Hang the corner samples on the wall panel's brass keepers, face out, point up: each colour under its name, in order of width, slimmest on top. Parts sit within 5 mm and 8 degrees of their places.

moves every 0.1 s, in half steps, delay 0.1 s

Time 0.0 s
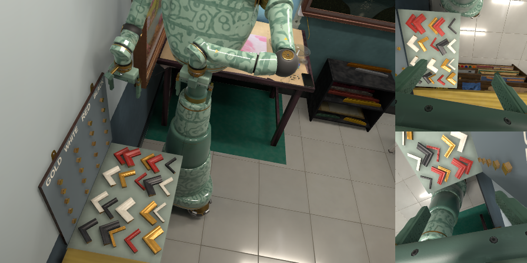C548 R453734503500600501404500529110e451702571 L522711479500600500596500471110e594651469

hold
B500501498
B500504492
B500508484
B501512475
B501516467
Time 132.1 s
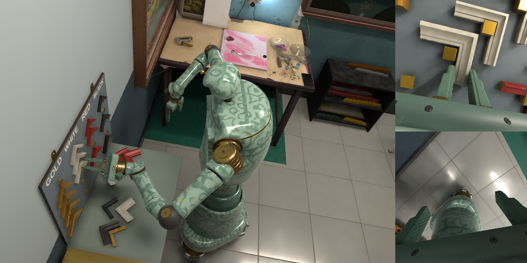C548 R508852592501600500556500583110e553760634 L418781441402480494510430571022e511777386

L498514499
hold
hold
hold
L498502501500500500510
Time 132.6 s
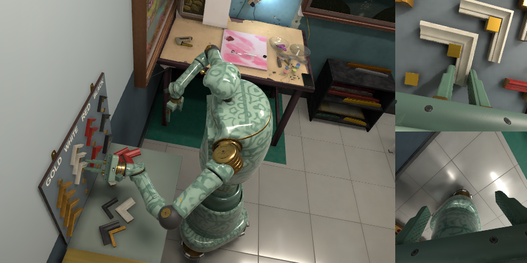C548 R508852592501600500556500583110e553760634 L418783441402480494510431571022e511778386

L500502500
L502500499e498492499
L506498498
L512496497
L520498497
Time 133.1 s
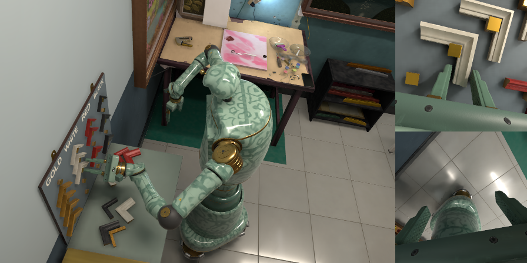C548 R508852592501600500556500583110e553760634 L419783441402480494510431571032e511777385

L532500496500500494500
L544502495500500485500
L548508493502500475500
L546514494502500468516
L542520495503502464500
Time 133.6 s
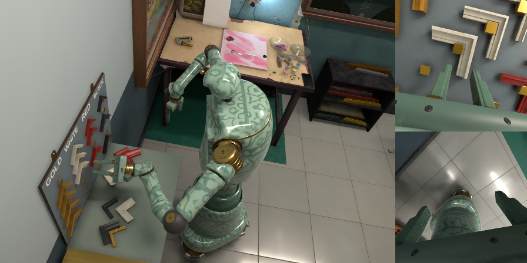C548 R508852592501600500556500583110e553760634 L429785440400497494498429571044e517775379

L542524493502502462500
L540530494502500462500
L538534494501500465500e509480485
L535538493501500465500
L533542493502500462500
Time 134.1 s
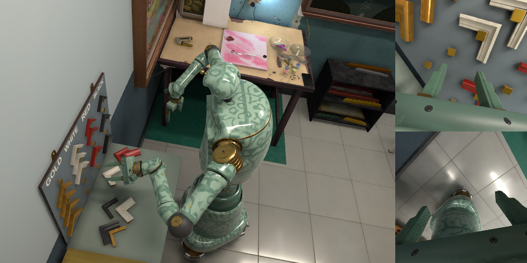C548 R508852592501600500556500583110e553760634 L438792438404527495477432570048e520771375

L531544494502500462500
L531544494502502462500
L531546494502502462500
L530548494502500462500
L528550495500500463500
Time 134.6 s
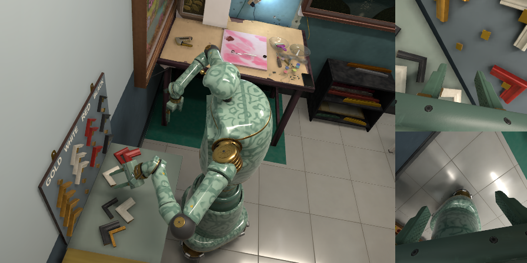C548 R508852592501600500556500583110e553760634 L447805436421561496454444569048e522767373

L528550497500500463500
L526548495503500464500
L526548495503500464500
L526548495502500462500
L524546498502500462500
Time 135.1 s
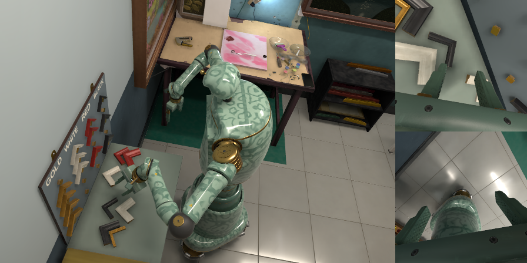C548 R508852592501600500556500583110e553760634 L454818435443582497439460568048e521766373

L524542498502500462500
L524540498502502462500
L522538498503502464500
L522536498501500465500
L522532498500500463500
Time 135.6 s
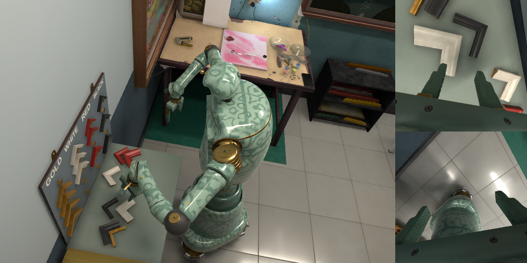C548 R508852592501600500556500583110e553760634 L460830434477597499428484568048e516767377

L520528499501500465500
L515522500502500470500
L509518502503500479500
L504510501
L502504499
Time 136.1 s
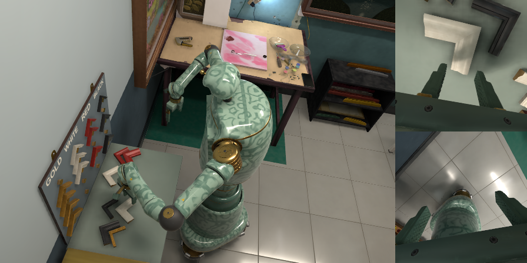C548 R508852592501600500556500583110e553760634 L464836434500600501426500568048e512768381

hold
hold
L501514502e495500505
L501532502498498499500
L501540502
L501540502
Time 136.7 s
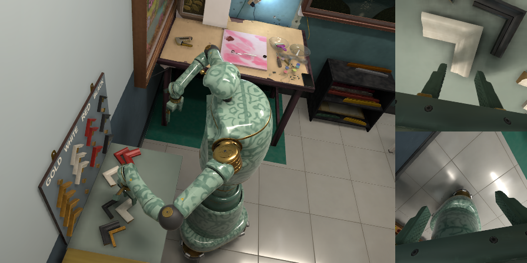C548 R508852592501600500556500583110e553760634 L464840435501600499426501567048e511770382

L500530500
L502520499
L502510499
hold
hold
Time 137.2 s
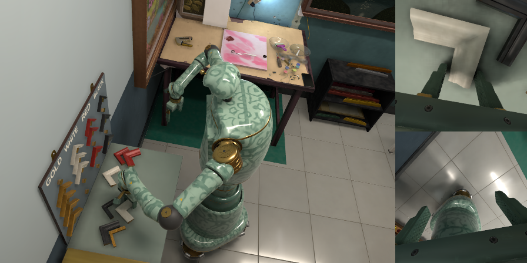C548 R508852592501600500556500583110e553760634 L464847435501600499426501567048e511772383

hold
L500498500500500500460
L500498500500500500460
L500500500500500500460
hold
L502500499501500502464
hold
L500496500
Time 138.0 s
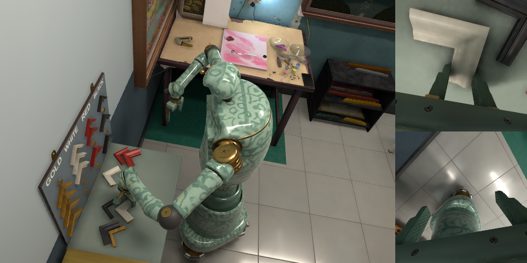C548 R508852592501600500556500583110e553760634 L464846435500600499426500567035e511772383

L500488500
L498474501501500504500
L496460499500500508500
L492454500501502518500
L486456502501504529500
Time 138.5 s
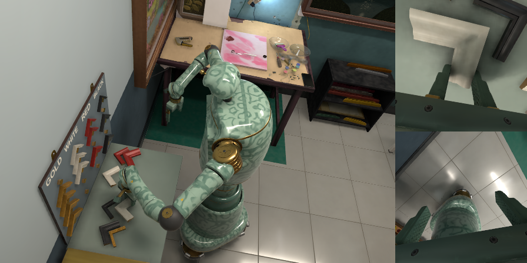C548 R508852592501600500556500583110e553760634 L463840435495600500426497567035e513769380

L480460503502504537500
L474466503502502539500
L472470503502502539500
L468474504503504541500
L467476507503504541500
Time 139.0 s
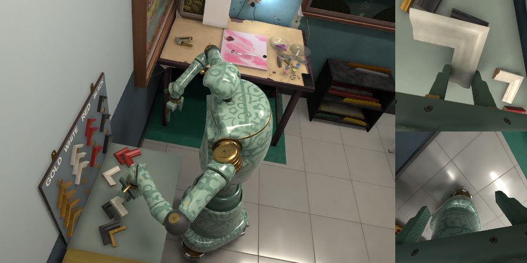C548 R508852592501600500556500583110e553760634 L457832435466594502432474569035e518768376

L464480505502504539500
L462482506502502539500
L460484506500502539500
L460486506501504541500
L461488508503504541500
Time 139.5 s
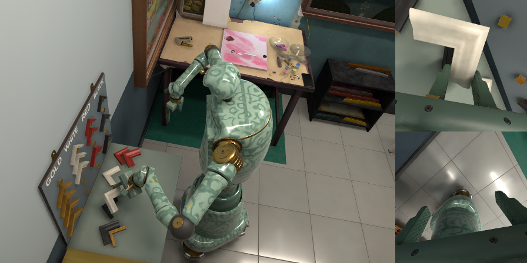C548 R508852592501600500556500583110e553760634 L446826437432574505450450571035e523773374

L460490506503504541500
L460490506502502539500
L460488506502502539500
L462488506501502541500
L464490505501502541500e502530516
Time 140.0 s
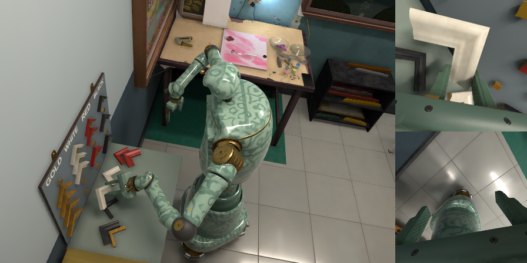C548 R508852592501600500556500583110e553760634 L436823439411545509474434571035e525781377

L466488505503502541500
L469486506502504539500
L472486505500504539500
L476486504502502537500
L481490505501502529500
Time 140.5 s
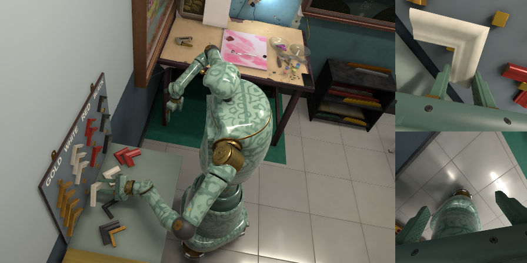C548 R508852592501600500556500583110e553760634 L427820441401511512501429570035e525790383

L486494504501502518500
hold
hold
hold
L480502501498498501500
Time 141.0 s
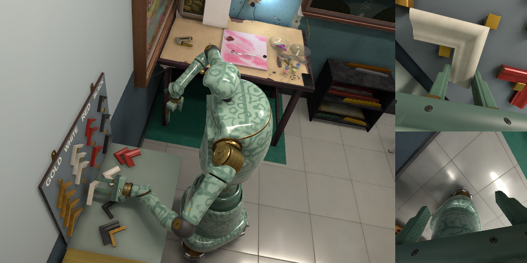C548 R508852592501600500556500583110e553760634 L425820442401500513510429569035e525792385

L460506504496498501500
L458506505
L470504504
L484504502
L494508500
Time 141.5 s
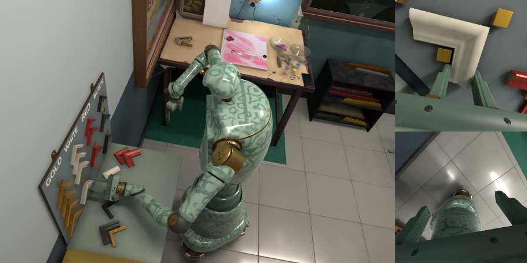C548 R508852592501600500556500583110e553760634 L417821443401500513509430571035e520793390

L496514499
L496512499
L496506499500500500500
hold
L496502501
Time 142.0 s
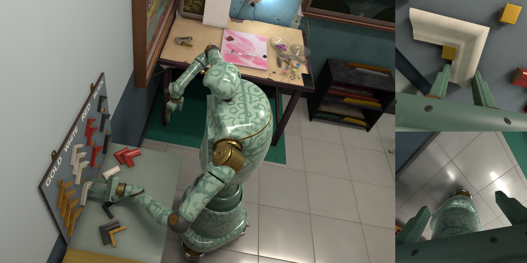C548 R508852592501600500556500583110e553760634 L417823443401500512509430571035e520794390

hold
L496502501500500500510
L498500499
hold
L504496499
L506496498
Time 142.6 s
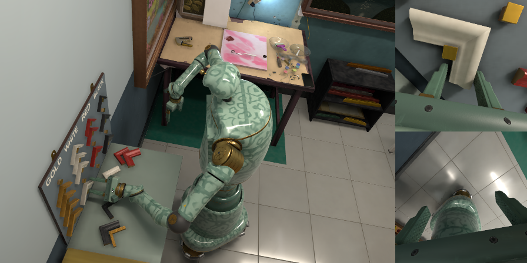C548 R508852592501600500556500583110e553760634 L417823443401500513509430571045e520794390

L512498497
L518498497
L532500496498500494500e513490478
L544502495498498486500e518482468
L548506493498498476500
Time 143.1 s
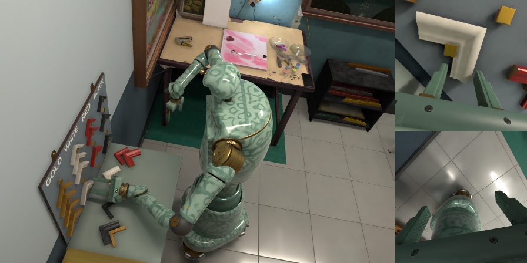C548 R508852592501600500556500583110e553760634 L423823442401503512506430571045e522793387

L544508493497498466484
L538508494498500461500
L532508496498500461500
L528510495498498461500
L525510493498498461500
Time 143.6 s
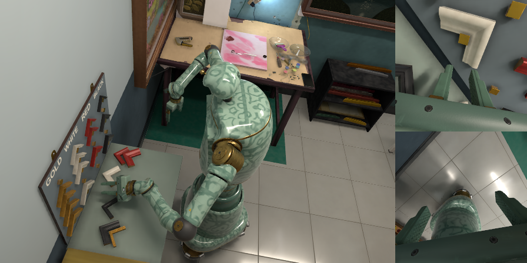C548 R508852592501600500556500583110e553760634 L433826440408538510481434573029e525783378

L521508492496498460500
L519508493496500460500
L515508494498500461500
L513508493498498461500
L513510493497498459500
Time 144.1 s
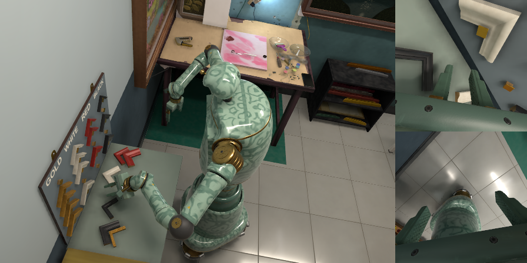C548 R508852592501600500556500583110e553760634 L437828438424565507461446574029e522776376

L511510493497498459500
L509508494497498459500e468470513
L509508494497498459500e465472517
L511510493498498461500
L511510495498498461500
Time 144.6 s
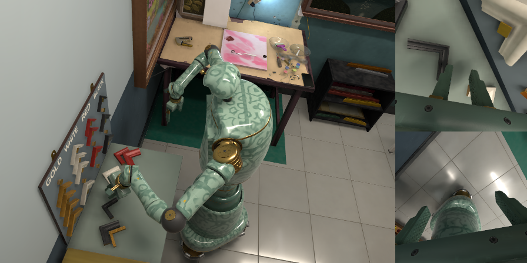C548 R508852592501600500556500583110e553760634 L440831435455589504442468575029e512768380

L511510495498498461500
L512510497497498459500
L512512499496498460500
L512512499496498462500
L512514497498498469500
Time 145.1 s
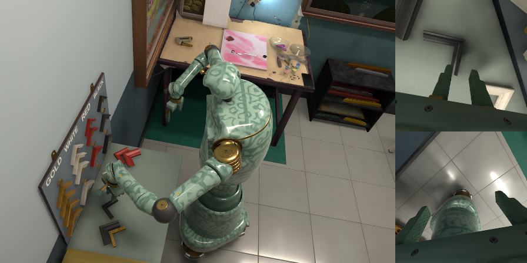C548 R508852592501600500556500583110e553760634 L442833435486599501434490574029e505766387

L508514498498500478500
L504508499499500488500
hold
hold
L502518501501500502500
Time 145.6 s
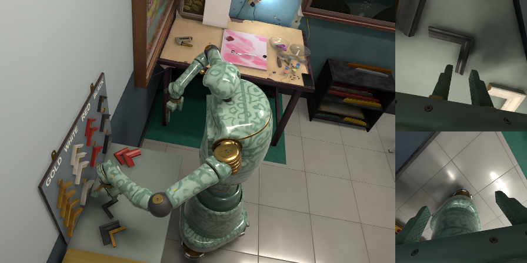C548 R508852592501600500556500583110e553760634 L444836434500600500433500574029e501766392

L503534503
L503542503
L501540502
L500532500
L502522499
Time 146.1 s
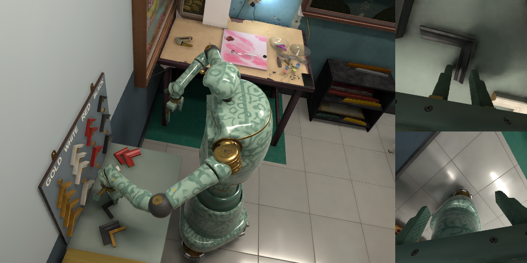C548 R508852592501600500556500583110e553760634 L444845435500600500433500574029e501770394

hold
hold
hold
L500500500500500500471
hold
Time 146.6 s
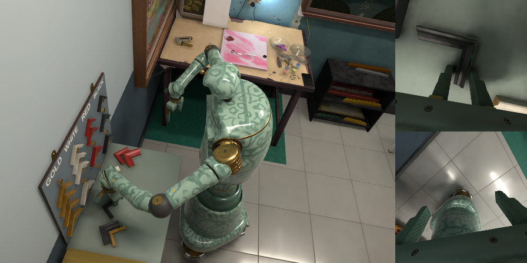C548 R508852592501600500556500583110e553760634 L444847435500600500433500574026e501772394

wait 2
L500496500
L500488500
L500474500501500504500
L500460500501500510500
L497450505501500520500
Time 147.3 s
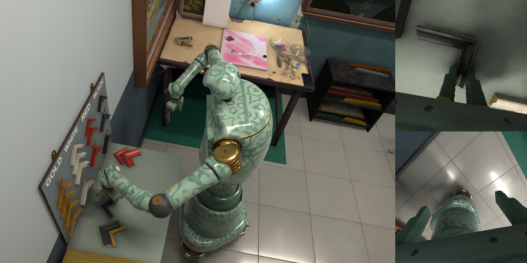C548 R508852592501600500556500583110e553760634 L444843435498600500433498574016e502769392

L494444516504502530500
L493438529503502536500
L493432543504502538500
L492426556503502536500
L493424566503502536500e490480503
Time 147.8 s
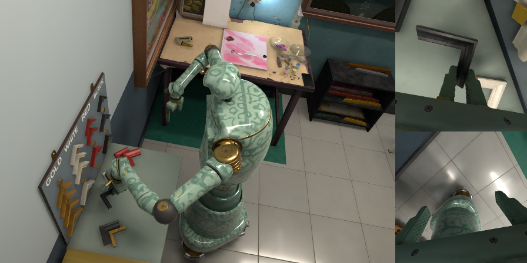C548 R508852592501600500556500583110e553760634 L442827442468595503438477575016e506765385

L493422574504502538500
L494420578504502538500
L495420582502500539500
L493420585502500539500
L492422585504502538500
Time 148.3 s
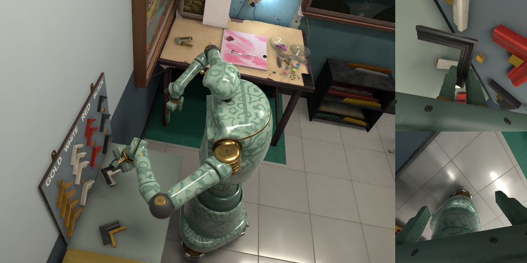C548 R508852592501600500556500583110e553760634 L441808461441580506449457574016e501762390

L494424586504502538500
L494422586504502540500
L494422586504502540500
L492424585504502538500
L492426585502502539500
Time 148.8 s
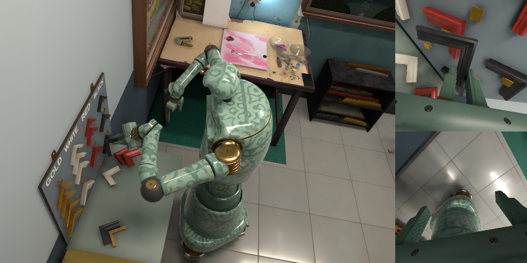C548 R508852592501600500556500583110e553760634 L439785486414551510471438573016e490761410

L492428581502502539500
L493432574504502540500
L490438565504502540500e487488559
L490446554504502538500e491486550
L488458540503502534500e493488537
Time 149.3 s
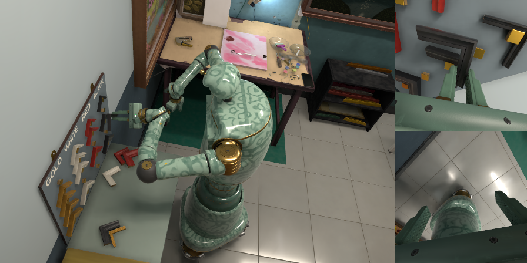C548 R508852592501600500556500583110e553760634 L436767506402517512497430571016e485759428

L486474524503502526500
L489486511501500518500
L495496503500500508500
hold
hold
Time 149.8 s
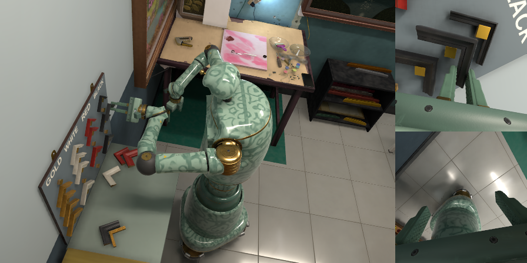C548 R508852592501600500556500583110e553760634 L433762511401499513509429570016e485758432

hold
hold
L482502501
L464506503499500498500
L462504506
L472502503
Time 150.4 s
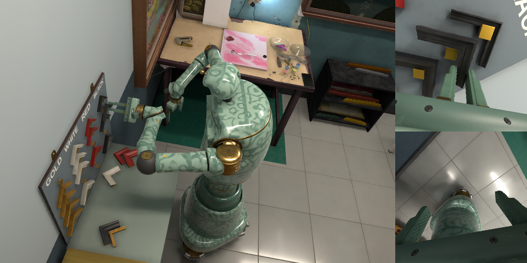C548 R508852592501600500556500583110e553760634 L428763512401500513509429570016e485756432

L486504502
L496510501
L498514501
L499514498
L499508498
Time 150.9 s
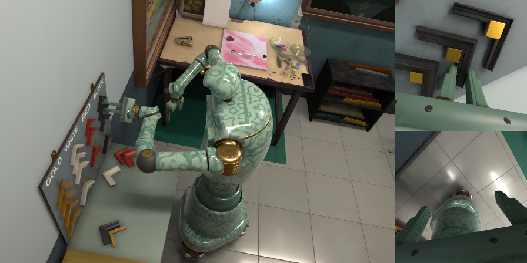C548 R508852592501600500556500583110e553760634 L426765512401500513509429570016e485757433

hold
hold
L499502498502500499510
L499500498500500500509
L502498499
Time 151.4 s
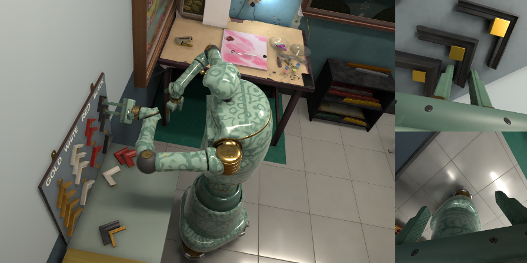C548 R508852592501600500556500583110e553760634 L426766512401500513509429570025e485758433

L504496499
L510496499
L518498497499500498500e501498496
L534500495498502494500e502500491
L546502494496502486500e501506489
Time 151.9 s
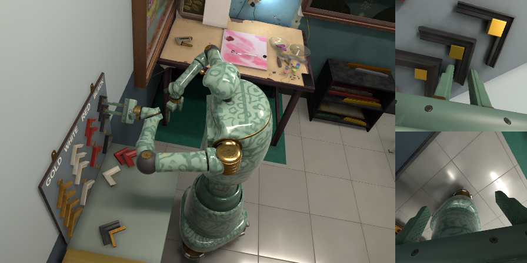C548 R508852592501600500556500583110e553760634 L430766512401502514508430571025e485757432

L548512495495502474500e502510491
L547524496493502467522e503510495
L543534497492502463500
L539542498492502463500
L535552499492504463500
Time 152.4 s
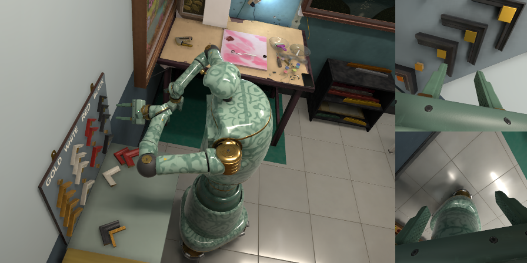C548 R508852592501600500556500583110e553760634 L441773510406531514490434575047e486761430

L532560498492504463500
L531566498492502461500
L529570499492502461500
L525574500492502463500
L523578500492504463500
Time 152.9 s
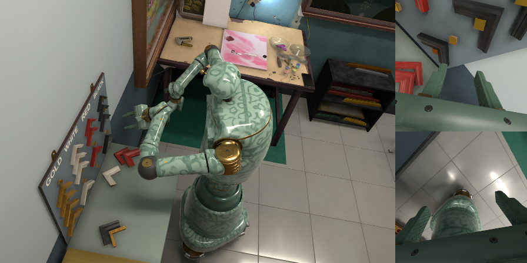C548 R508852592501600500556500583110e553760634 L449791510423563513471447580047e487766431

L523580502492504461500
L523580502494504460500
L521578501494502462500
L518576499492502463500
L518574499492504463500
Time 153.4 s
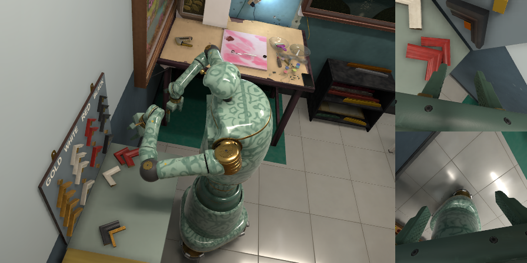C548 R508852592501600500556500583110e553760634 L454813510450586509458466584047e488772433

L518570499492504463500
L518564499492504463500
L518558499492504461500
L518552499494502460500
L518544499495502464500
